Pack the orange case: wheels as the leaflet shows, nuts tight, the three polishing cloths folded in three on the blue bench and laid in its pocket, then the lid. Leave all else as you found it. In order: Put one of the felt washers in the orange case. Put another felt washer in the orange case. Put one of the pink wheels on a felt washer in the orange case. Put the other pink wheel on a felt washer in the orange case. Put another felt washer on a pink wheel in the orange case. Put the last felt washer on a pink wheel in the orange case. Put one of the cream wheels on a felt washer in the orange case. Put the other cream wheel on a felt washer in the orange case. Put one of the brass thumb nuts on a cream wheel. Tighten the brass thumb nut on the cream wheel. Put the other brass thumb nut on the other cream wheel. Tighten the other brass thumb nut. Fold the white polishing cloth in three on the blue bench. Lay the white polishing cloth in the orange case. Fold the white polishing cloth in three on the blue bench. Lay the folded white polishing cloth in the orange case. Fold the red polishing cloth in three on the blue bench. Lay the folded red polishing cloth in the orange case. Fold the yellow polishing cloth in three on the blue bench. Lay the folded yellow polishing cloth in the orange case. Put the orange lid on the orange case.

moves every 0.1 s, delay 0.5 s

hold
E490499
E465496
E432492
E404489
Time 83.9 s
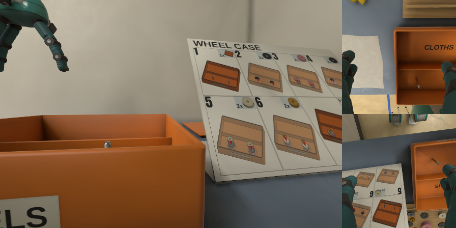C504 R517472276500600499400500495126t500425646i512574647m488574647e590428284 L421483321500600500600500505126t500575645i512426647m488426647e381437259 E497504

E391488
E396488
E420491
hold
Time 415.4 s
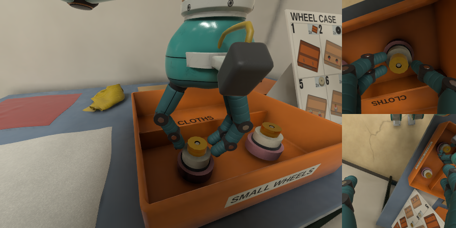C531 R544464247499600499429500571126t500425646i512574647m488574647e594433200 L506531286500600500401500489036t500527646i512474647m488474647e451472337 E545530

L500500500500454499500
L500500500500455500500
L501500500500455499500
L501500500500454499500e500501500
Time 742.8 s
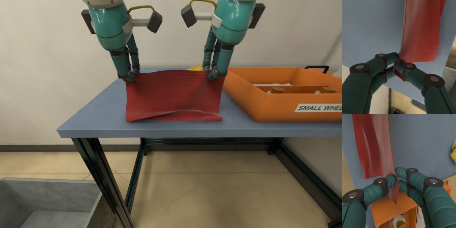C532 R525522329499588547499453588000t500488644i512501646m488502647e596458279 L475523329499588547501547412000t500502646i512492648m488493646e425423275 E500532

R500500502 L500501502
R500501504 L500502504
R500503506500501500500 L500503506
R500504507 L499503508
R500504509 L499505510
R501505511500500499500 L500506510
R501506511 L500506511e505504504
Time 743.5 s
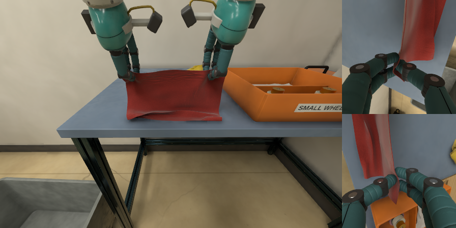C532 R525522330499588547499453588000t500488644i512501646m488502647e596458280 L475523329499588547501547412000t500502646i512492648m488493646e426424275 E500532

R500506511 L500505511
R500506510e496501502 L500506510
R500506510 L500506510
R500507509 L499508510
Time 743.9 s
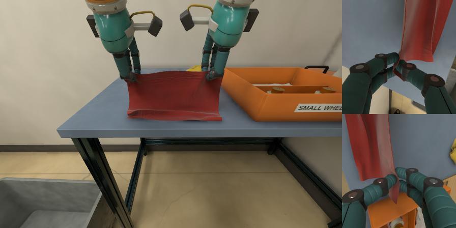C532 R525523333499588547499453588000t500488644i512501646m488502647e594460281 L475525333499588547501547412000t500502646i512492648m488493646e426426277 E500532

R500508509 L499509510
R500506509 L500506509
R500505508 L500505507
R501504506 L500504505
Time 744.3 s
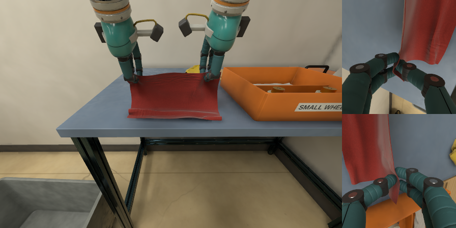C532 R525525338500588547499453588000t500488644i512501646m488502647e593460282 L475527337499588547501547412000t500502646i512492648m488493646e428427278 E500532

R500503503 L500503503
L499502502
L499501501
R501500500
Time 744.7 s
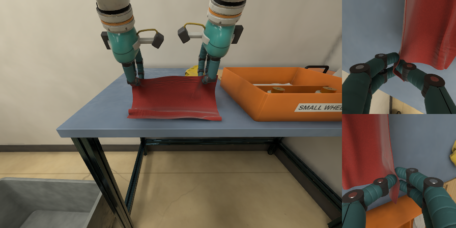C532 R525529342500588547499453588000t500488644i512501646m488502647e591463283 L475531342499588547501547412000t500502646i512492648m488493646e429432280 E500532

hold
hold
R500500500
hold
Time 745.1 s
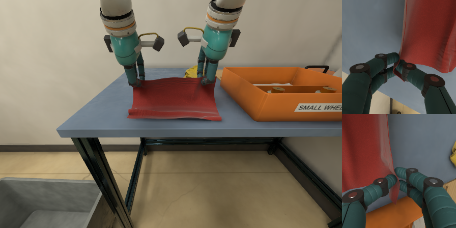C532 R525530344500588547499453588000t500488644i512501646m488502647e590464283 L475532343499588547501547412000t500502646i512492648m488493646e430433281 E500532

hold
R500501499501500500500 L500500499
R500502497 L500501497501500500500
R501503495502500500500 L500503496502500500500
R501503493502500500500 L500503494503501500500
R500505491503500500500 L500505492503501500500
R500506490503500500500 L499505492504500500500e495504501
R501507490504500500500 L499506492505500500500e492508502
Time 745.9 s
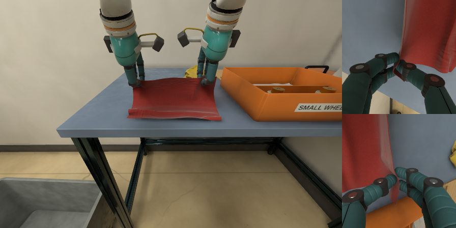C532 R525530343500588548499452588000t500488644i512501646m488502647e591464283 L475532342499588547501547412000t500502646i512492648m488493646e430433281 E500532

R501506490505500500500 L500506492505500500500e493509502
R501506490505500500500 L500505493505500500500
R500507490505500500500 L500506493505500500500
R500508490505500500500 L500506493505500500500
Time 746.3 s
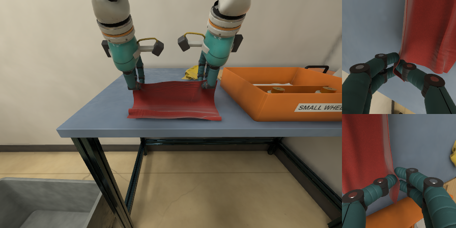C532 R525532339500586551499449586000t500488644i512501646m488502647e593465282 L475534339499586552501552414000t500502646i512492648m488493646e429433281 E500532

R500507491505500500500 L500506493505500500500
R501507491505500500500 L500506493505500500500
R500507491505500500500 L500505494505500500500
R501507491505500500500 L500505494505500500500m500511495
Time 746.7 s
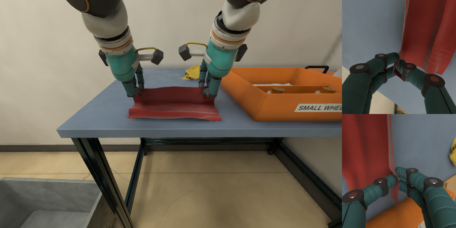C532 R525535335500582557499443582000t500488644i512501646m488502647e594467281 L475536336500582557501557418000t500502646i512492648m488493646e427436281 E500532

R501507490505500500500e501505500 L500506493505499500500
R500507491505500500500 L500506493505499500500
R500507491505500500500 L500506493505500500500
R500506492505500500500 L500504494505500500500
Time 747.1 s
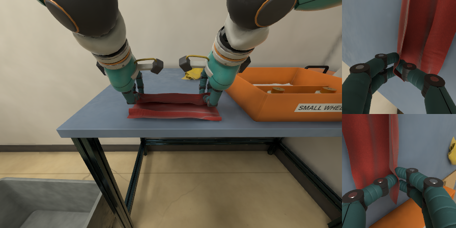C532 R525538331499577564499436577000t500488644i512501646m488502647e596471280 L475539333500577564500564423000t500502646i512492648m488493646e426440283 E500532

R500506492504500500500 L500505494504500500500
R500505493503500500500 L500505495503500500500
R500504495503500500500 L500503496503500500500
R501503496 L500502497
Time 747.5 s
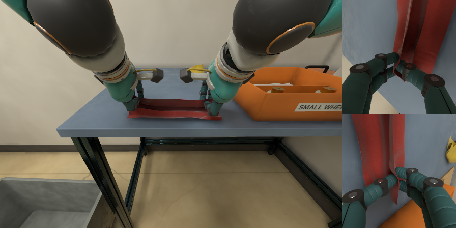C532 R525541327499572570499430572000t500488644i512501646m488502647e596474280 L475541330499572570501570428000t500502646i512492648m488493646e426444284 E500532

R501502497502500500500 L500502498501500500500
L500501499
hold
R500500500
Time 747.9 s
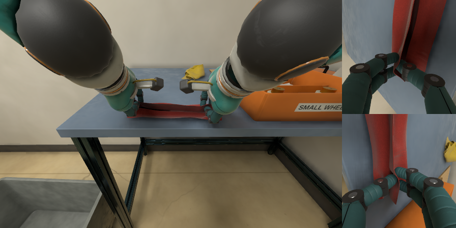C532 R525543324499568573500427568000t500488644i512501646m488502647e596478280 L476543328499568573501573432000t500502646i512492648m488493646e426447285 E500532

hold
hold
R500499500 L500499500
Rt500506498i500496497m500495497 L500498500501500500500t500492495i500509495m500505497
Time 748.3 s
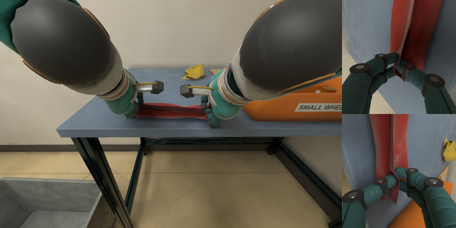C532 R525543323499567575500425567000t500488644i512501646m488502647e596479280 L476543327500567574501574433000t500502646i512492648m488493646e426448285 E500532

R500498500t500497500i500510499m500509499 Lt500508499i500497498m500494500
Rt500491502i500519500m500518500 L499499500t500518500i500488499m500487501
R500498499t500489502i500520500m500520500 Lt500520500i500486500m500485501
R500498499500499500500i500514501m500514501 L500498500500500501500m500489501
R500498500i500506501 L501498500t500506500m500495500
R500498500t500499500m500502500 L501498499i500498500m500499500
hold
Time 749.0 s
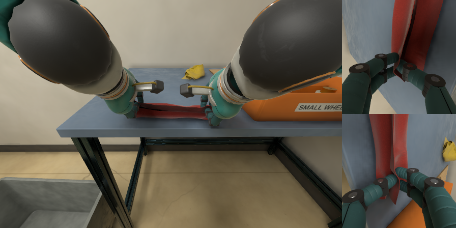C532 R525543323499567575500425567000t500488643i512504645m488504646e596478280 L476543327499567575501575433000t500505645i512492646m488491646e426448285 E500532

hold
hold
hold
hold
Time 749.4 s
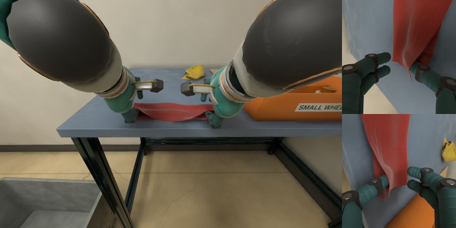C532 R525542323499567575499425567026t500478645i512521647m488521646e596478279 L476542327499567575500575433027t500522645i512479647m488479647e427447285 E500532

R500500498 L500500498
R500500496 L500500496
R500499494499500499500 L500500494
R500499493 L500499493
R500499491500500500500 L500499491
R501499489 L500499490500499499500
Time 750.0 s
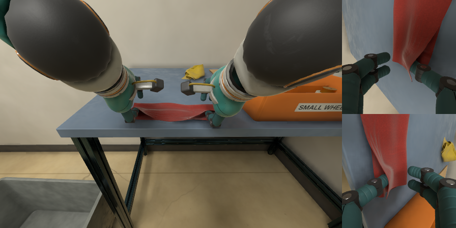C532 R525542323499567575499425567026t500478645i512521647m488521646e596478279 L476542327499567575500575433026t500522645i512479647m488479647e427447285 E500532

R501499490499500500500e499497501 L501499488e503497500
R500498491498500500500 L500498489499500500500
R500496494496501500500 L500497492497500500500
R500495497495501500500 L500495495495500500500
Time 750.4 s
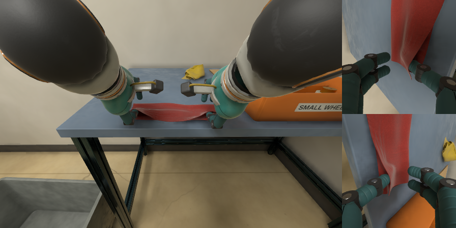C532 R525542320499567574499426567026t500478645i512521647m488521646e596478279 L475542324499567575500575433026t500522645i512479647m488479647e426447285 E500532

R500494499494500500500 L500494497493500500500
R500494499492500500500 L499493498492500500500
R500494499492500500500 L500493498492500500500
R500494499492500500500 L500493498493500500500
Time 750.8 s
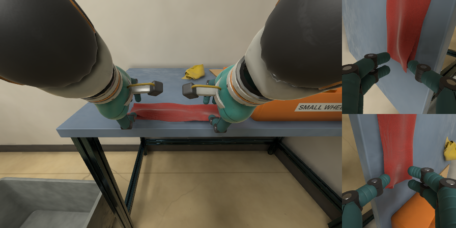C532 R525541316499569573499427569026t500478645i512521647m488521646e597477279 L475541320499568574501574432026t500522645i512479647m488479647e427446285 E500532

R501494500492500500500 L500493499493500500500
R500494501493500500500 L500494499492500500500
R500496502493500500500 L499496501492500500500
R500498504492500500500e499490500 L499497504492500500500
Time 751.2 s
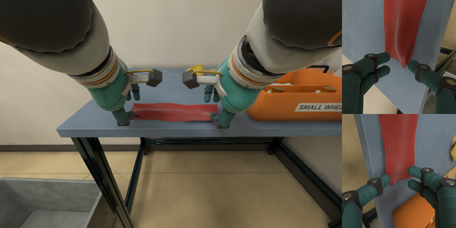C532 R525538315500577564499436577026t500478645i512521647m488521646e598472279 L475538318499576565501565424026t500522645i512479647m488479647e425439283 E500532

R500499506492500500500 L499498505492500500500
R500498506493500500500 L500499506492500500500
R500499506492500500500 L500500506492500500500e504493498
R500498506492499500500 L500499506493501500500
